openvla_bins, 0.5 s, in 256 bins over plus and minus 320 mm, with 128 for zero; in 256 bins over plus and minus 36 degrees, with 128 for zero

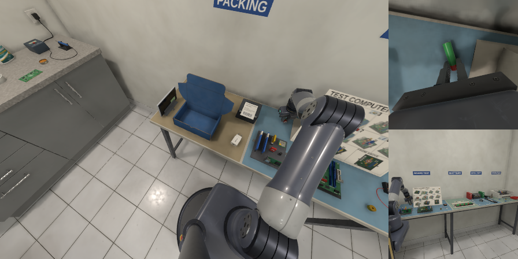R 566 -63 819, 26 42 87, 96 -6 -26, 17. Base. Head 36 58. Camera 1480, 0 -53 -85

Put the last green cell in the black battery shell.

124 123 121 127 127 127 28 128 128 128 128 128
